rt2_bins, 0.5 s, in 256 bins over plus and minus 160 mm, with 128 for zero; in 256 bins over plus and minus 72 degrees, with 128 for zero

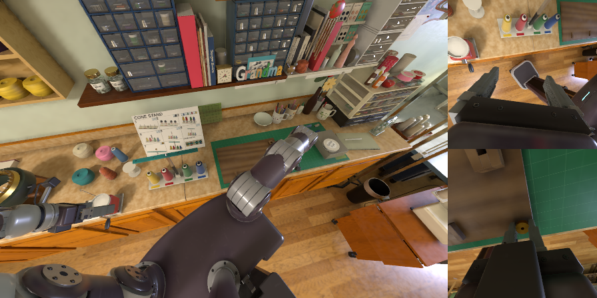R 104 -666 28, 0 0 -100, -46 -89 0, 27. L 359 222 385, 13 -41 -90, -69 -69 22, 94. Base. Head -38 56. Camera -4 -46 928, 44 -34 -83, -62 -79 0

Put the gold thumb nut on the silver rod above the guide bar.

0 128 128 144 128 128 128 254 128 128 128 128 128 128 0 128 128 128 128 128
